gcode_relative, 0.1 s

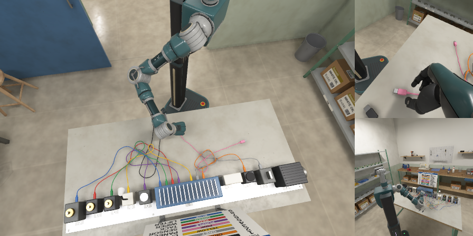R 131 -436 67, -31 14 -94, 73 67 -14, 15, tips 15 26 125, 15 68 126, 6 44 74, -10 40 66, -21 38 59. Base. Camera 330 -775 1142, -19 34 -92, 86 51 1

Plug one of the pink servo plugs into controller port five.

G91 G1 X1.1 Y0.2 Z-4.9 A2.3 B-0.5 C2.8 S14.1
